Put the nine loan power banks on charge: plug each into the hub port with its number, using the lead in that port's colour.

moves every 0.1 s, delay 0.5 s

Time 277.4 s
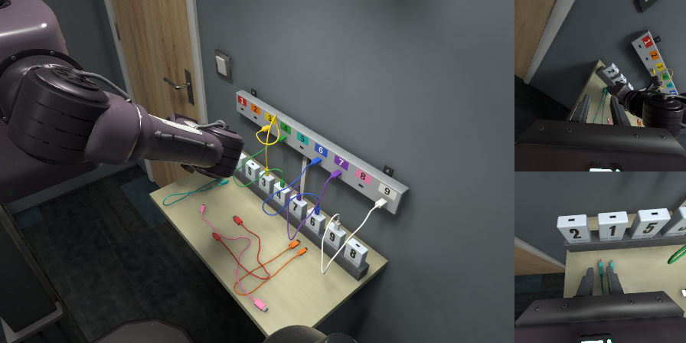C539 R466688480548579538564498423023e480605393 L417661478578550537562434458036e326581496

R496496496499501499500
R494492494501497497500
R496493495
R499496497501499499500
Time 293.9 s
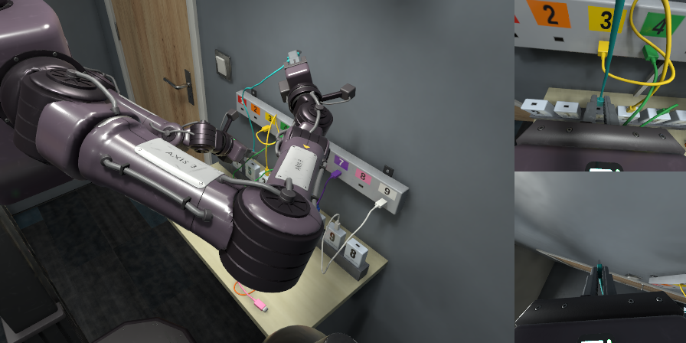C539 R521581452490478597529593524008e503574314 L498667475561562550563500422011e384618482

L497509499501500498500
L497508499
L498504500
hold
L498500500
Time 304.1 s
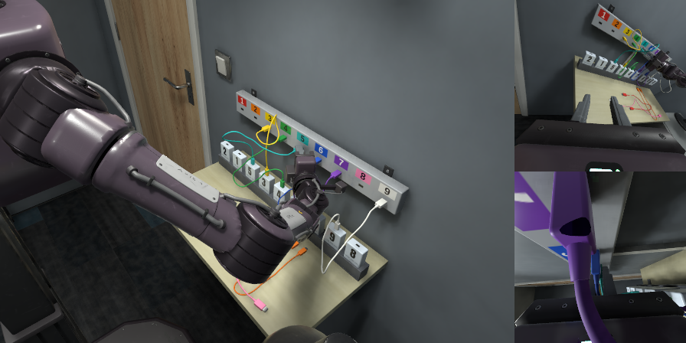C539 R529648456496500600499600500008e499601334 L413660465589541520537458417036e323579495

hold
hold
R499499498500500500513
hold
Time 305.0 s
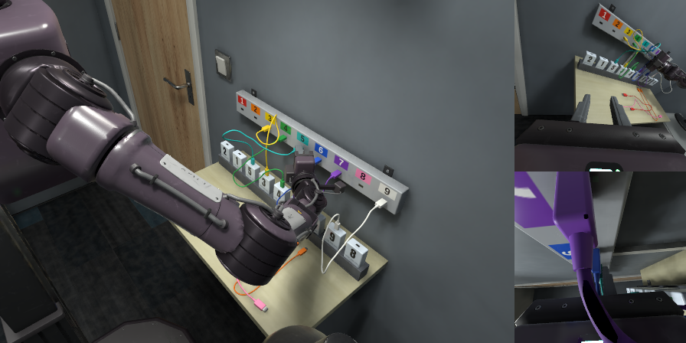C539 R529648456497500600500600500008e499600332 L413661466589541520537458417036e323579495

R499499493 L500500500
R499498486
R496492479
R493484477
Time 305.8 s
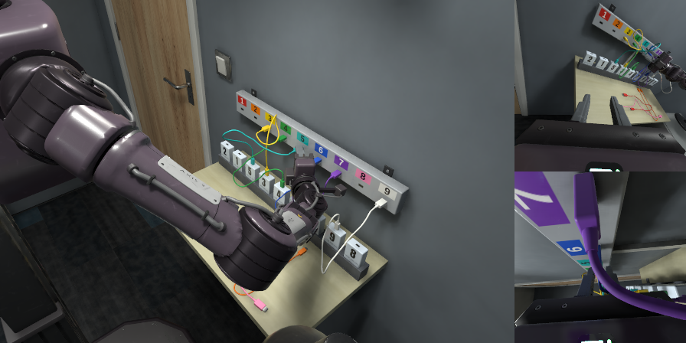C539 R528647450498500600500600500021e499598327 L413661466589541520537458417036e323579495

R497492498
R498497499
hold
hold
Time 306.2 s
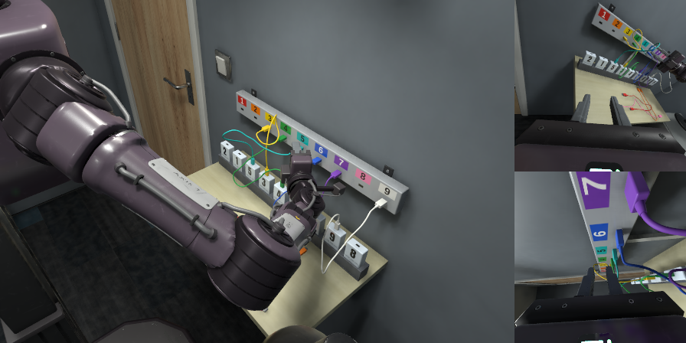C539 R524639444498500600500600500021e499592319 L413661466589541520537458417036e323579495

hold
hold
B500503495
B499510481
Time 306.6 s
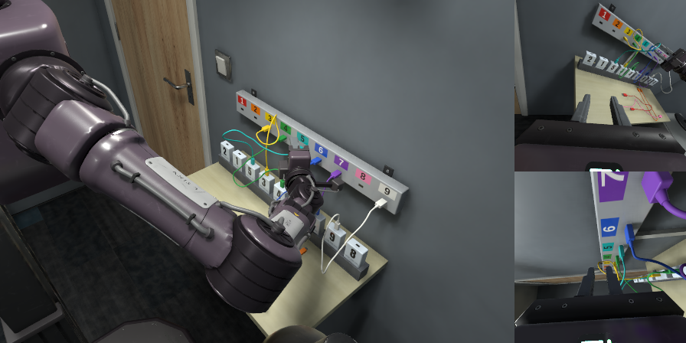C539 R524636444497500600500600500021e499590317 L413661466589541520537458417036e323579495

B499519463
R497499501500500499500 B499526449
R496498502 B500528445
B500526449
B499520462
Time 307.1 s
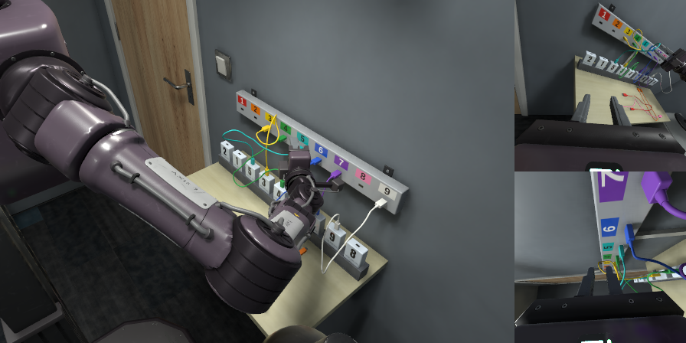C539 R524636443499500600500600500021e496590315 L414661466589541519537458417036e324579497

B499510481
hold
hold
hold
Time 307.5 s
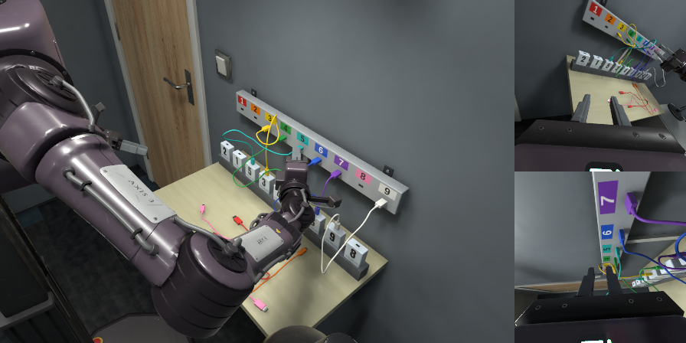C539 R524635430514500599500600500021e477590308 L419661471591541505524458412036e336579515

hold
hold
hold
hold
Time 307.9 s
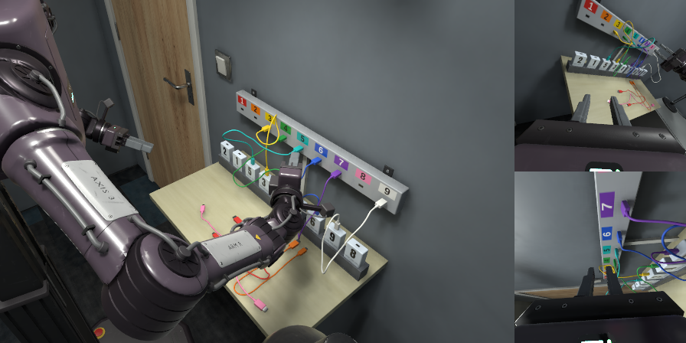C539 R524636427519500598500600500021e473590307 L421661472591541500519458411036e339579519

hold
hold
R493498493501501500515 L507499494500501503492
R485499486501501499500 L515501489500501506500
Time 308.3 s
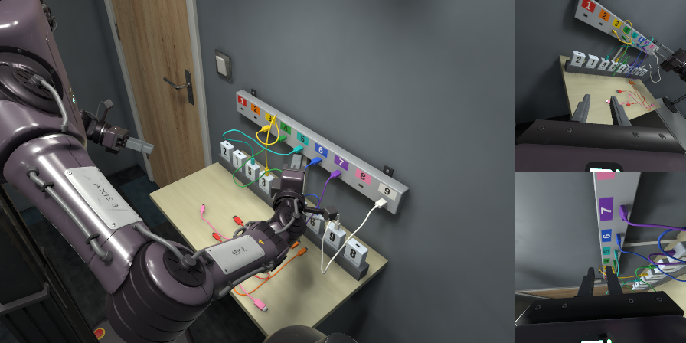C539 R524636426519500598500600500021e473590307 L421661471591541500519458411036e339579519

R477502478501502498500 L525506484499502509500
R470505472502503498500 L534509478499503512500
R463507466503504498500 L543511472499504516500
R459507462503504497500 L548513469499505519500
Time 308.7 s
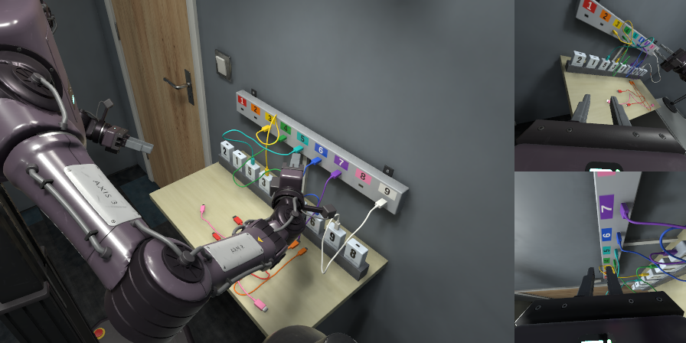C539 R524636426519500598500600500021e472589306 L421661471591542500519458411036e339579519

R462506465502503497500 L544512472500505518500
R467505471501502496500 L537511476502506516500e545518501
R470504474500502496500 L533511479503507514500e550516499
R473503478499502496500 L530511482507510514500
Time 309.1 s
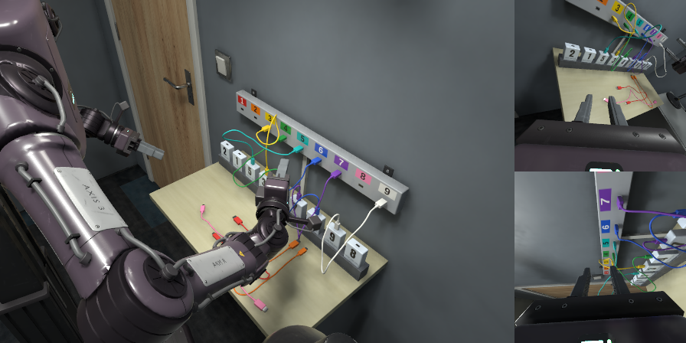C539 R513637416523497597503600502036e466586298 L434664463584555496522460411028e346586519

R476502483498501496500 L526512483510513515500
R479502485497501495500 L525513484511515515500e561517480
R481502486496500495500 L524515485515520516500e569513473
R484501489496500496500 L523517487518526518500
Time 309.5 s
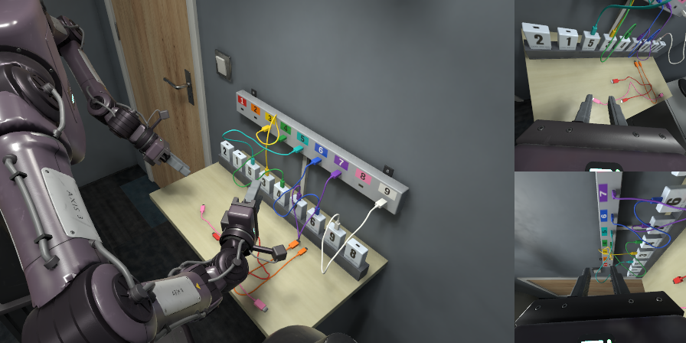C539 R499640403527494596507600504036e461582293 L452669453569572491525466409028e359594519

R491501494 L521517488518530520500
R496500498 L520515488517532520500
L519515488514533520500
L518515489511532520500e558476446
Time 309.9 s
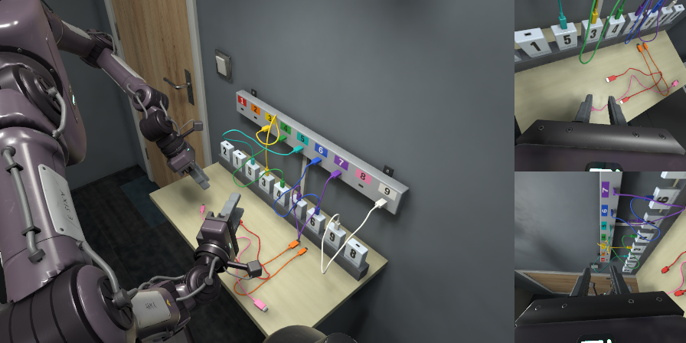C539 R488641393529496596514599499036e458577289 L467675444548587492510486402028e391603511

L516513490509529519500e552469443
L516510493507525516500e539473440
L512507495504519512500e525482446
L507504497502512508500e514490457
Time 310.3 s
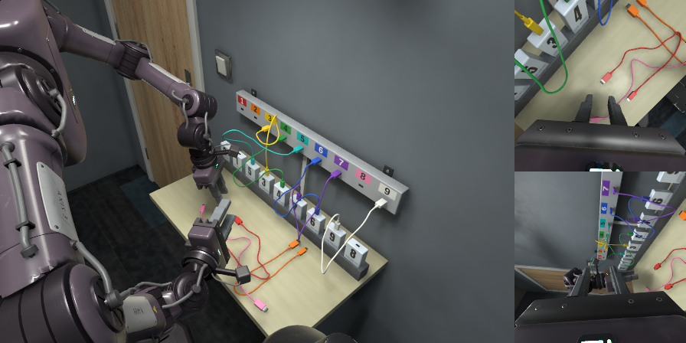C539 R485642391529498596517599497036e457575288 L477681439523597500472507404028e413602497

L503501500501506504500
L500500501500502501500
hold
hold
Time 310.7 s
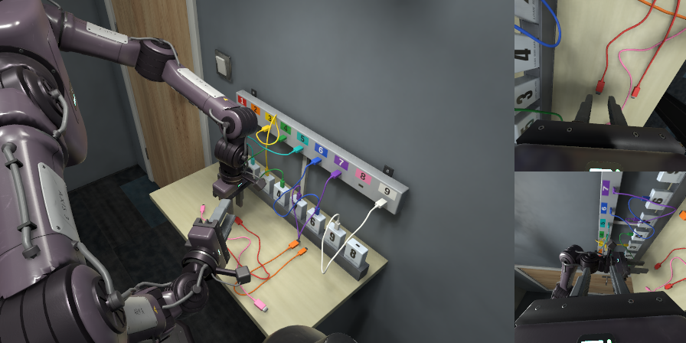C539 R485642391529498596517599497036e457575288 L486688434495599510429504430028e437590468

hold
L498499499500500500500
hold
hold
